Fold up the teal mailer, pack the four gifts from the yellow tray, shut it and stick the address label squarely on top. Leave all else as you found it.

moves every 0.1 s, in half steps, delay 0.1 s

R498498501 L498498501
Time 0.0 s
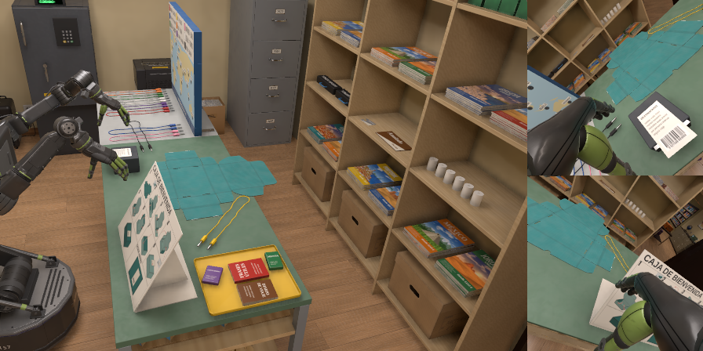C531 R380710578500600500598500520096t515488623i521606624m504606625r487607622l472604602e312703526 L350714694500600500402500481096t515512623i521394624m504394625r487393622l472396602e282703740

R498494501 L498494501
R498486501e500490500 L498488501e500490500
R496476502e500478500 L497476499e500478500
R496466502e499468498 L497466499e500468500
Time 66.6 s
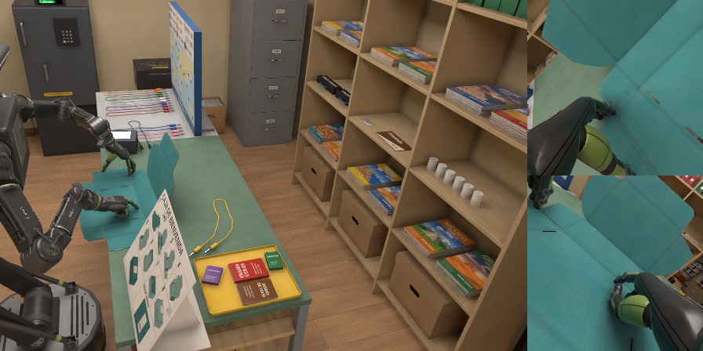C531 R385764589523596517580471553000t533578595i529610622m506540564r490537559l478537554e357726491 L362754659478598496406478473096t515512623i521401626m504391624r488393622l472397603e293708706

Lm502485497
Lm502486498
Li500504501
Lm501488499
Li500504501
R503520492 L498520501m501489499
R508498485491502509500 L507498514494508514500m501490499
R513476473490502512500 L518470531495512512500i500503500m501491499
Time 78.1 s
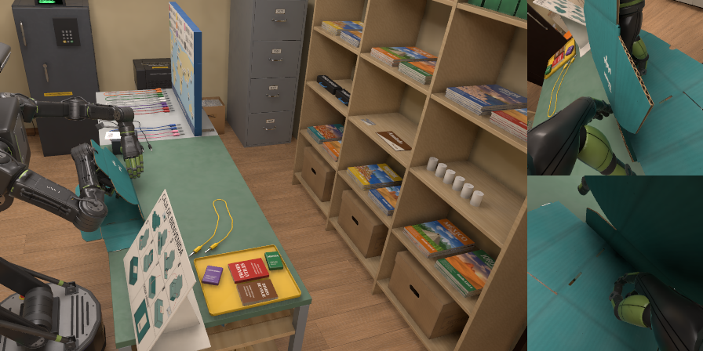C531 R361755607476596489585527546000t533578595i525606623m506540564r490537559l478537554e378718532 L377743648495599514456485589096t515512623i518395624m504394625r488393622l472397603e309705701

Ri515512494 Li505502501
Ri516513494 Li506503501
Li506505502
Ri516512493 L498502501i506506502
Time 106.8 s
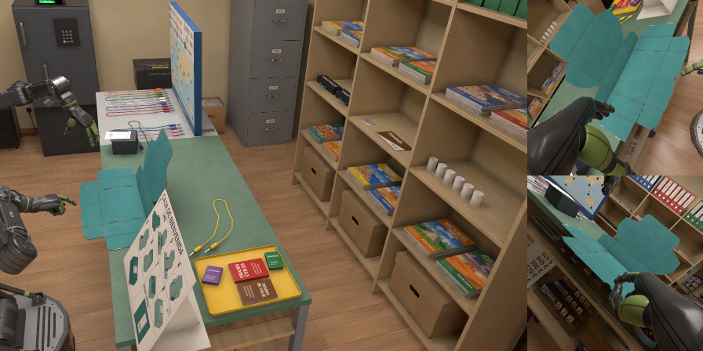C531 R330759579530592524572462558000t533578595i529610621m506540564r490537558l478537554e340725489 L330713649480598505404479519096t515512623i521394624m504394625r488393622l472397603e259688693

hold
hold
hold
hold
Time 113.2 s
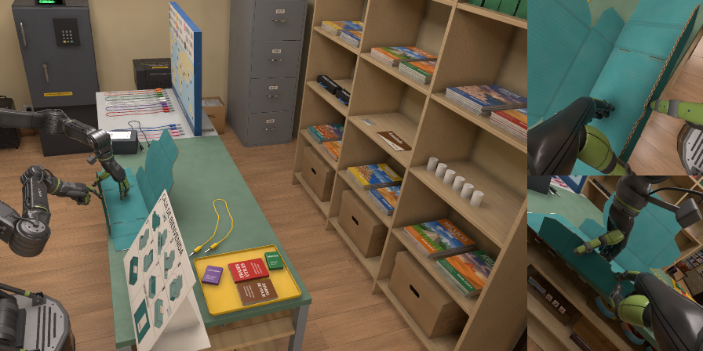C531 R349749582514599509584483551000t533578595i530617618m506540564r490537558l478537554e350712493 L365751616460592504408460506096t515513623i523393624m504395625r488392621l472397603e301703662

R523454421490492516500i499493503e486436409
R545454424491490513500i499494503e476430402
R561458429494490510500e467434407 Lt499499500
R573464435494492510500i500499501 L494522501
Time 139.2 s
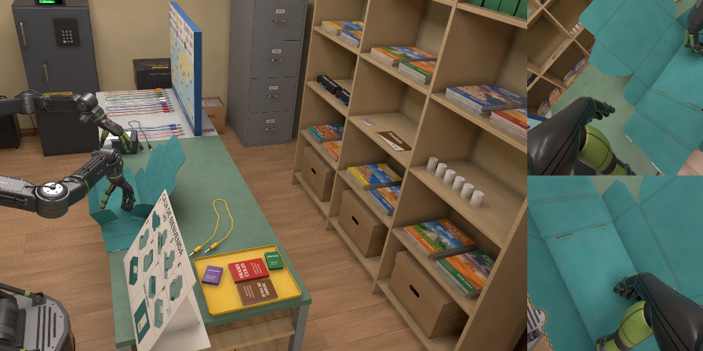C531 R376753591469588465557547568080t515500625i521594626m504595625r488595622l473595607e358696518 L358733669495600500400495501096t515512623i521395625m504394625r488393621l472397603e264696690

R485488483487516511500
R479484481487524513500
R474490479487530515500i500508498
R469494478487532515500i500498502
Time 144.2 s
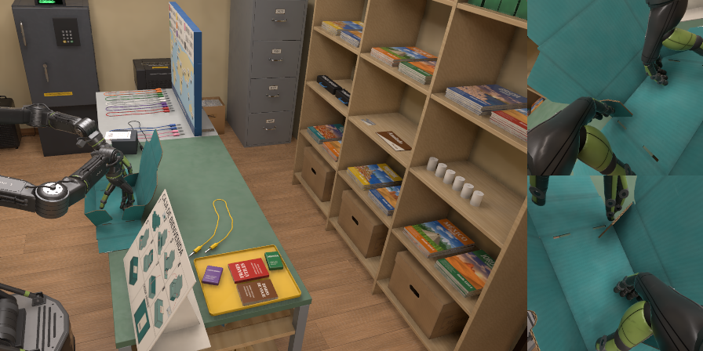C531 R376753591469588464557548567080t515500625i521594626m504595626r488595622l473595607e358696518 L366747635500600491400500506096t515512623i520397625m504394625r488393621l472397603e277708681

Rm500510499 L497484517502502499500
L482460558504500498500
L481458583504500500500
Ri501525492m499509500 L486464588498498501500i499501500e457466535
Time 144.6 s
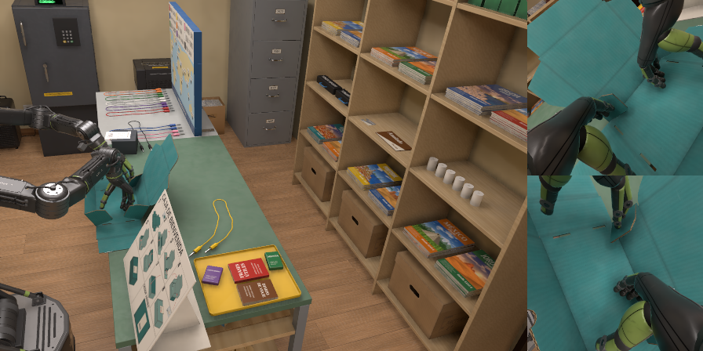C531 R376753591469588464557547567080t515500625i521595625m504596625r488595622l473595607e358696518 L367746636500600493400501506096t515512623i522392623m504394625r488393621l472397603e277707681

L486474579487494502500i499502501
L483484564476490501500
L479488553469488500500
Ri501524492 L487492545464490500500
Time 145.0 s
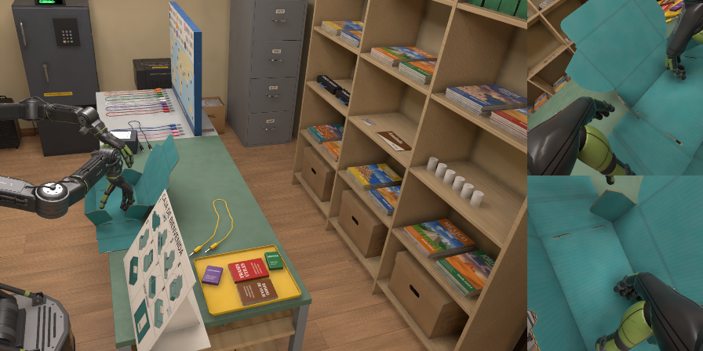C531 R376753591469588464557547567081t515500625i521595625m504596625r488595622l473595607e358696518 L363740652500599485400501502096t515512623i521393624m504394625r488393621l472397603e268702687

Rm500508500 L496496538462492501500
L507502528464494500500
Ri501523493 L514504520466496499500
Rm500508500 L521506514466496499500
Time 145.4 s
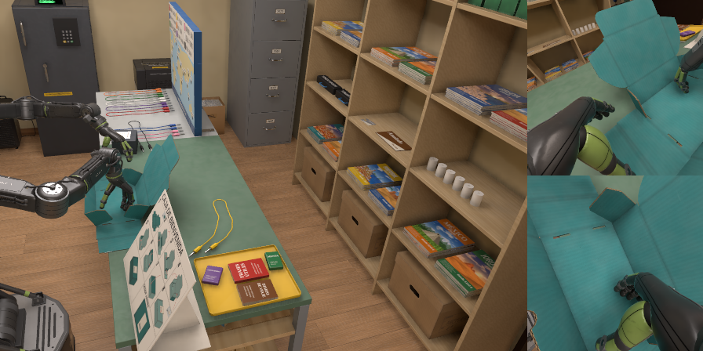C531 R376753591469588464557547567081t515500625i521596624m504595625r488595622l473595607e358696518 L361739659503591459400501496096t515512623i521394624m504394625r488393621l472397603e261703689

L526508512466498499500
Ri501522494m500507500 L531510509465498497500
L535512507463498498500
Ri501521494 L538514505463500498500
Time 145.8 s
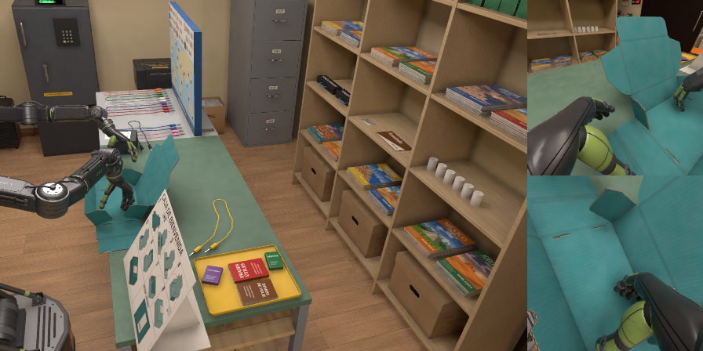C531 R376753591469588464557547567081t515500625i521595625m504595625r488595622l473595607e358696518 L366739661505578437400501494096t515512623i521394624m504394625r488393621l472397603e265708686

L540514505462500496500
Rm500506500 L540514505462500496500
L538514505463498498500
Rm500506500 L528508502473498500500
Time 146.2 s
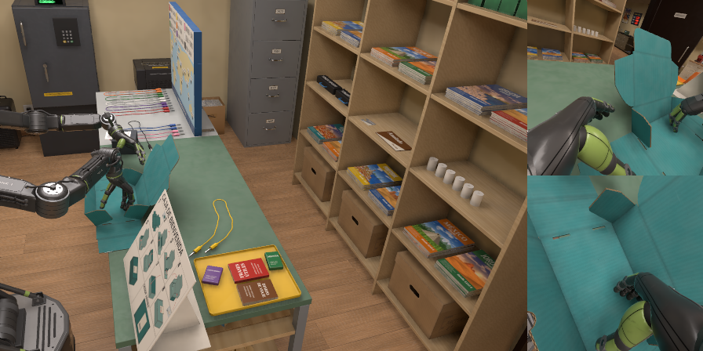C531 R376753591469588464557547567080t515500625i521594625m504595625r488595622l473595607e358696518 L374741662506556418400502494096t515512623i521394624m504394625r488393621l472397603e276714678

L512504501488500499500
Rm500506500
hold
hold
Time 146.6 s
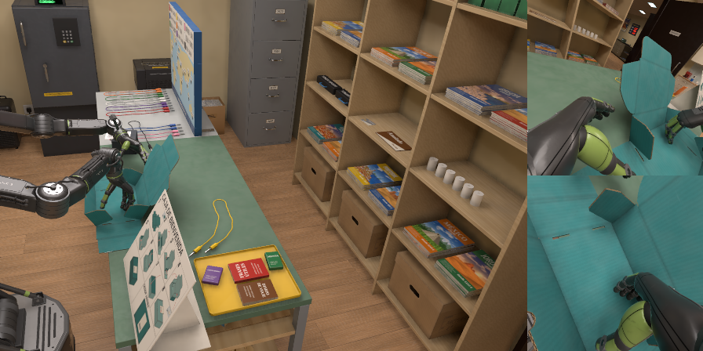C531 R376753591469588464557547567080t515500625i521594625m504595625r488595622l473595607e358696518 L377742662506546411400502494096t515512623i521394624m504394625r488393621l472397603e282715673

hold
Rm500505500 L503502501
L504502503
hold
hold
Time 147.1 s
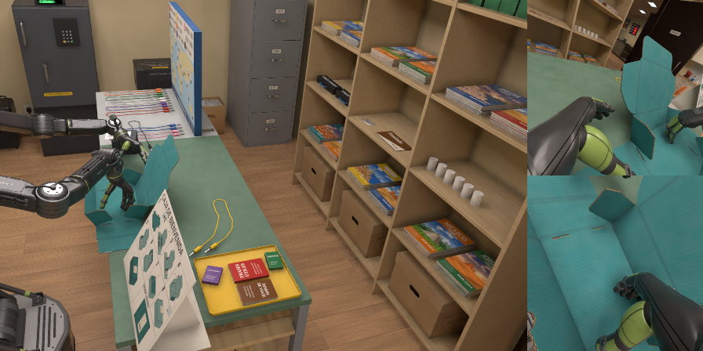C531 R376753591469588464557547567080t515500625i521594625m504595625r488595622l473595607e358696518 L377742662506546411400502494096t515512623i521394624m504394625r488393621l472397603e283715673

Ri500523494 L502500499
hold
Ri500523493
Rm500503500
hold
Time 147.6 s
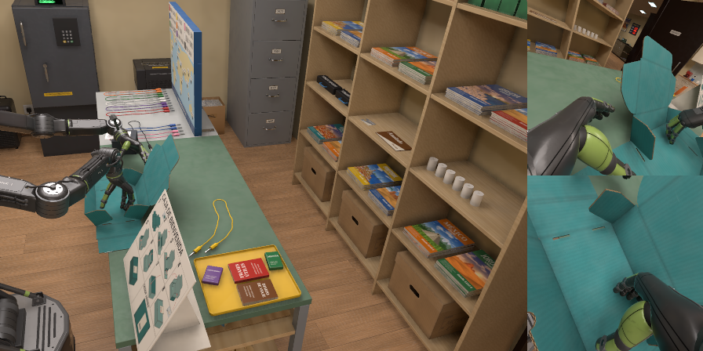C531 R376753591469588465557547567080t515500625i521594627m504596625r488595622l473595607e358696518 L378742662506546411400502494096t515512623i521394624m504394625r488393621l472397603e283714673

hold
Ri501524492m500503500
hold
Rm500502500
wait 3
Rm499501501
L502500499
Ri501525492 L518514478498496505500
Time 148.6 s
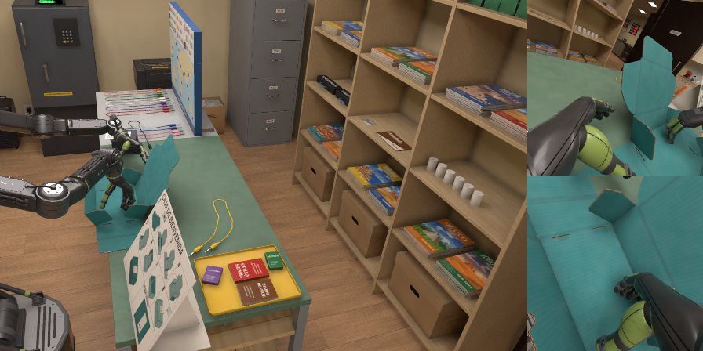C531 R376753591469588464557547567080t515500625i521594625m504595625r488595622l473595607e358696518 L378742662506546411400502494096t515512623i521394624m504394625r488393621l472397603e283714673

L542532445496494513500
Rm500501501 L547534429496496513500
L538520437497500508500
L523510448499504503500
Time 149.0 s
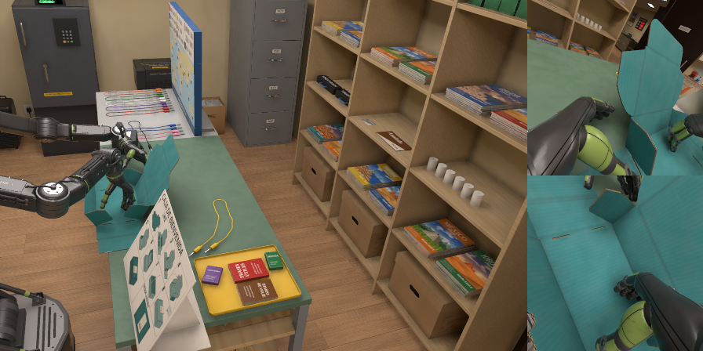C531 R376753591469588465557547567080t515500625i521595625m504595625r488595622l473595607e358696518 L385748651505544410401495491096t515512623i521394624m504394625r488393621l472397603e288716668

Ri501523493m500501501 L514504453502506499500e511502490
Re499502507 L496504464504506491500e485514505
Rm500501501 L475506477508504480500e456530520
L466508486510506475500e448534517
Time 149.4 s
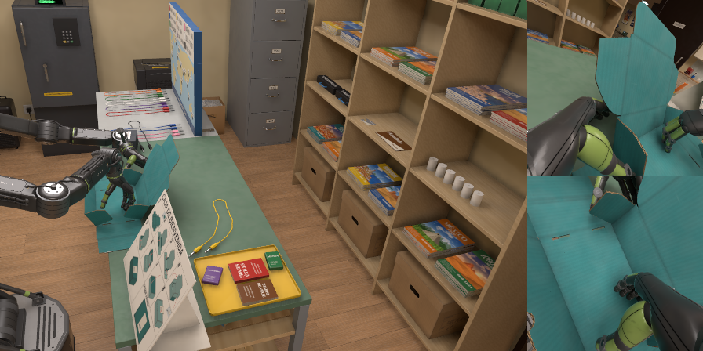C531 R376753591469588465557547567080t515500625i521595625m504595625r488595622l473595607e358696518 L387749643503545411400496495096t515512623i521394624m504394625r488393621l472397603e290717665

Ri500522494m499500501 L468508489509508473500
L475508490511510472500
L481506494514512470500
L487508496513512473500i500501500
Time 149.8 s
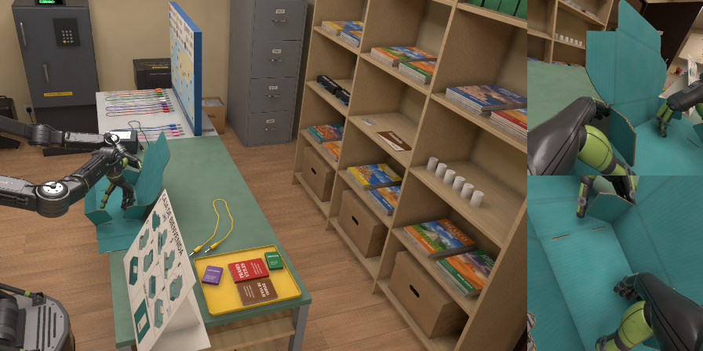C531 R376753591469588465557547567080t515500625i521595625m504595626r488595622l473595607e358696518 L381751641508551414401516501096t515512623i521393624m504394625r488393621l472397603e281724668

L489512496511512477500
Ri501521493m500500499 L494518496508508485500
L497522499505506493500i500501501
L498524496
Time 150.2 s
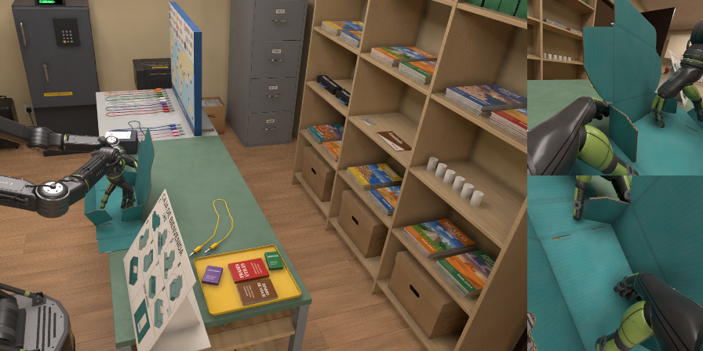C531 R376753591469588465557547567080t515500625i521596625m504594626r488595622l473595607e358696518 L378753641511557418406533511096t520511624i521394624m504394625r488393621l472397603e280726666

Ri501520494 Lt492502499
Lt489503499
Lt488503498
Ri501520495 Lt486504498
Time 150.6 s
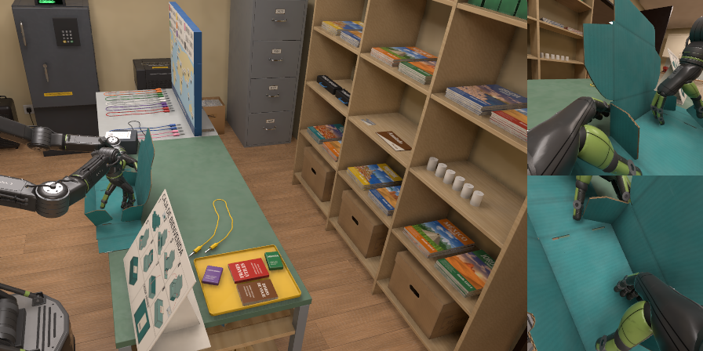C531 R376753591469588465557547567080t515500625i521596625m504595625r488595622l473595607e358696518 L378754641509557418406533512096t523510624i521394624m504394625r488393621l472397603e281726666

R496520493t500496499i501523493m500504500r500504500l500504498 Lt485505497
R491488482498504501500t500488498i500526491m500512500r500511500l500508496 Lt483505497
R488446470504508494500i500525491 L497518495t482505497
R486412462510510488500i500507498r500507500l499506497 Lt482505497
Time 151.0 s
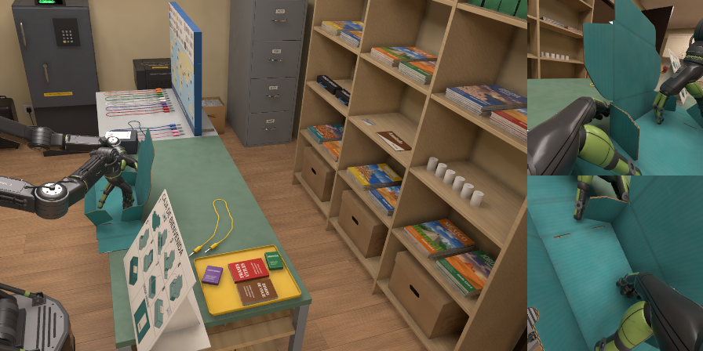C531 R375751589470589466559546567096t515492624i522616619m504602625r488602622l473600605e359695516 L379754641509557418406532512096t523511624i521395624m504394625r488393621l472397603e281726666

R483402457513510487500i500492505r500503500 Lt479504497
R486418445516512483500i500487506 Lt478503497
R491436437517514480500i500490505e488472412 Lt477503496i500499500
R495458427517516480500 Lt476503496
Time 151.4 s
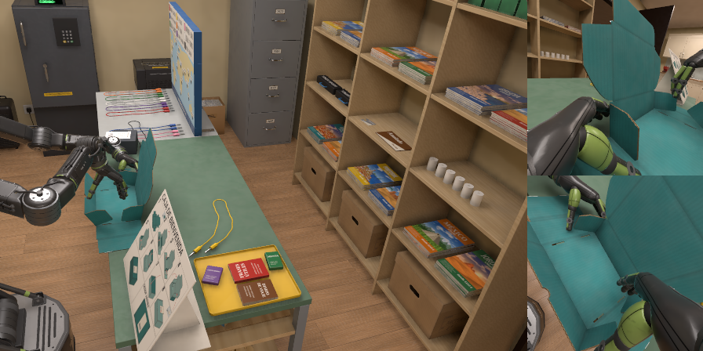C531 R373733580479595479569530566096t515487623i521609623m504606625r487607622l472604602e359689500 L379754641509557418406532512096t522512623i521395624m504394625r488393621l472397603e281726666

R497474419517518480500i500498501 Lt476503495
R493494414518518478500 Lt475503495i501500500
R487510415519518475500 Lt474503495
R480526419518516473500 Lt475503495
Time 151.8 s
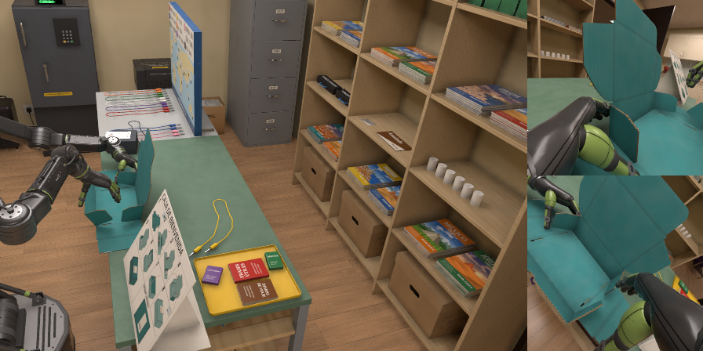C531 R373729562494600494581508558096t515488623i521606624m504606625r487607622l472604602e351687478 L379754640509557418406531511096t520513623i521395624m504394625r488393621l472397603e281726666

R475538423518514473500 Lt474502495
R471554428518512473500
R465564430517510471500 Lt473502494
R465566439514508470500 Li501498499
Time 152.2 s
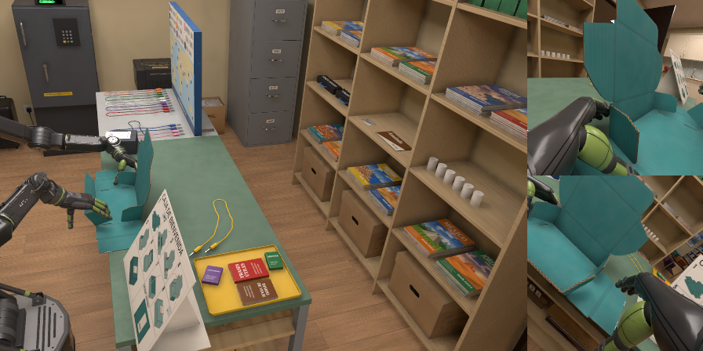C531 R368738546515599508586483549096t515488623i521606624m504606625r487607622l472604602e334690456 L379754640509557418406531511096t519513623i521395625m504394625r488393621l472397603e281726666

R467564447513508473500 Lt472502494
R471562461513506473500
R475562472514504470500 Lt474502494i501496499
R478564482514502470500 Lt475502494
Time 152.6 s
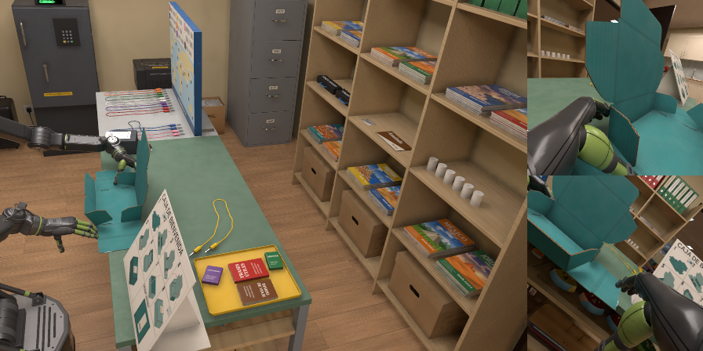C531 R362752535535592517582461541096t515488623i521606624m504606625r487607622l472604602e320690445 L379753640509557418406531511096t518513623i521397625m504394625r488393621l472397603e281726666

R481570494515500468500 Li501495498
R488574504517500467500e508570525 Li500498499
R503580510517500467500e512582538
R518582513514500466500 Lt475502495
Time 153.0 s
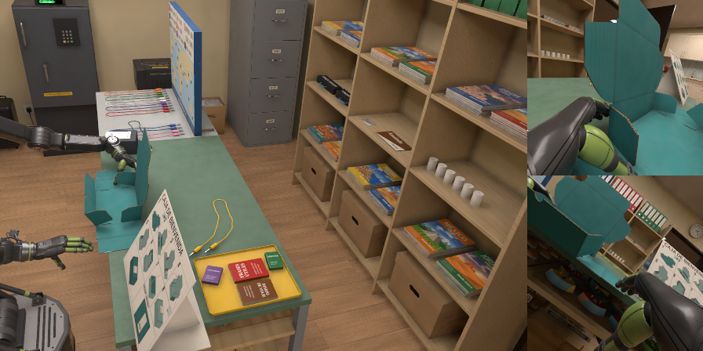C531 R359767534556578528571438534096t515488623i521606624m504606625r487607622l472604602e319701448 L379753640509557418406531511096t517513623i522395624m504394625r488393621l472397603e281726666

R530578516513500469500 Lt476502495i500497499
R538562517511498477500 Lt477502495
R544532516506500486500
R541500511503500492500 Lt476502495i499500500
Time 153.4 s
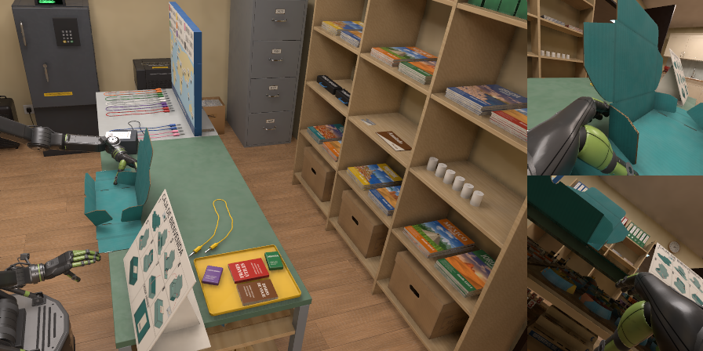C531 R366782537570563535556422528096t515488623i521606624m504606625r487607622l472604602e321718458 L379754640509557418406531511096t518513623i521393624m504394625r488393621l472397603e281726666

R528466502502500495500 Lt475502495
R520444495503500492500 Li500501501
R527438500506498486500
R530436512509494487500
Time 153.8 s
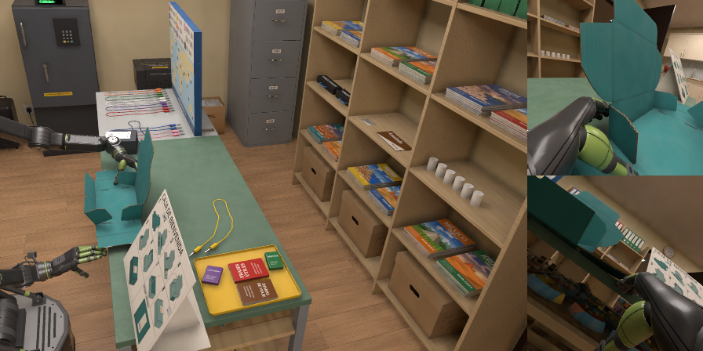C531 R372776538573558536552419526096t515488623i521606624m504606625r487607622l472604602e322717458 L379754640509557418406531511096t519513623i520394624m504394625r488393621l472397603e281726666

R523428524506488499500e515460486
R507422532503486510500 Lt474502494
R491422540504490516500
R478428549505496520500
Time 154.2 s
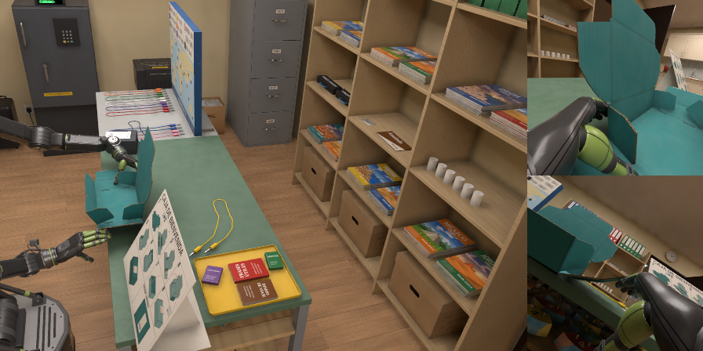C531 R376759543570556545550417526096t515488623i521606624m504606625r487607622l472604602e324709455 L379753640509557418406531512096t518513623i521394624m504394625r488393621l472397603e281726666

R467438559506504521500 Lt474501494i501501500
R462448563507512519500
R465458560509518518500e526540543
R470470555511524517500e529554559 Lt477502495
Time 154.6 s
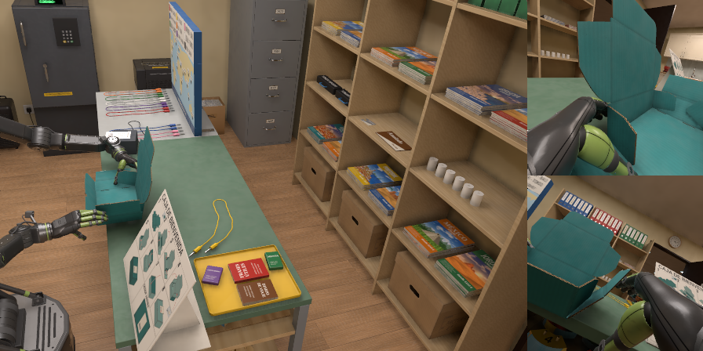C531 R369747555563563545563424518096t515488623i521605624m504606625r488607622l472604602e326708456 L379753640509557418406531511096t517513623i521395624m504394625r488393621l472397603e281726666

R472478552510530515500 Lt478502495i500501500
R473484549509532513500 Lt479503496i500502501
R475486548509532513500 Lt479503496
R479486539509528513500 Li500500501
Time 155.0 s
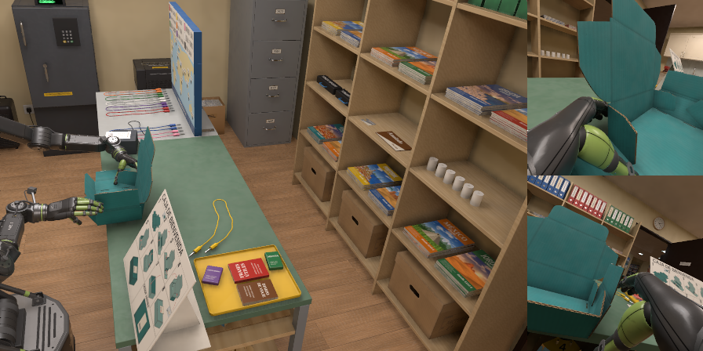C531 R363742565564568536573432498096t515488623i521606624m504606625r488607622l472604602e331722471 L379754640509557418406531511096t519513623i521396624m504394625r488393621l472397603e281726666

R488492521504516507500
Lt476503495i500499500
hold
Lt475502495i499500500
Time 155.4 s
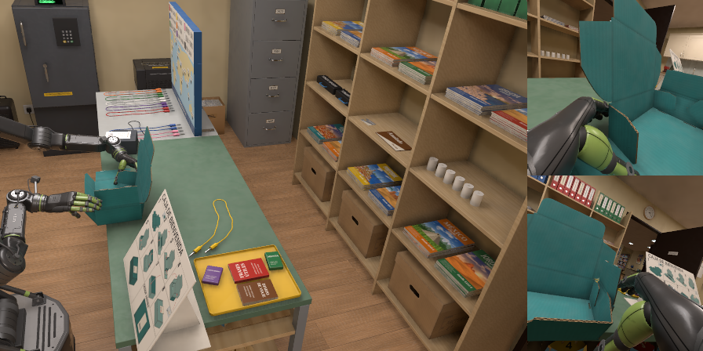C531 R361741569564570531576436489096t515488623i521606624m504606625r488607622l472604602e332731483 L379754640509557418406531512096t519513623i521394624m504394625r488393621l472397603e281726666

Lt475502495
Li500501500
R496498502
Ri501500500
R496498502
